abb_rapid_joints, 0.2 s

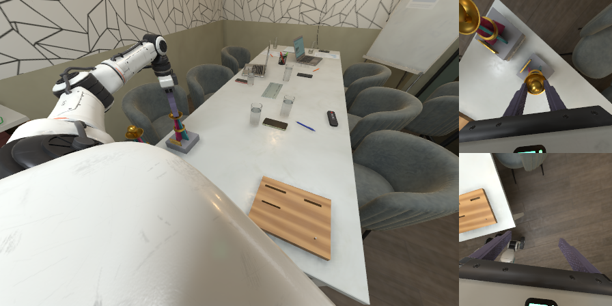R joints 113 58 -94 92 -77 105 -145, 465 -345 342, 0 0 -100, 0 -100 0, 128. L joints 46 82 -32 57 77 -98 133, 354 706 207, 0 1 -100, 32 95 1, 44. Torso joints 378. Base. Head 48 47. Camera 123 60 597, 46 51 -73, 75 -67 0
T_ROB_R: MoveAbsJ [112.9,58.2,-94.4,92.0,-77.2,104.6,-145.0], vmax, fine, tool0;
T_ROB_R: g_MoveTo 128.0;
T_ROB_L: MoveAbsJ [45.6,81.7,-32.0,57.3,77.3,-98.2,133.3], vmax, fine, tool0;
T_ROB_L: g_MoveTo 44.2;
Set_torso [378.1];
Set_base [0.0,0.0,0.0];
Set_head [48.3,46.8];

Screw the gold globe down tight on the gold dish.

T_ROB_L: MoveAbsJ [45.3,81.5,-31.3,57.2,76.9,-98.5,146.7], vmax, fine, tool0;
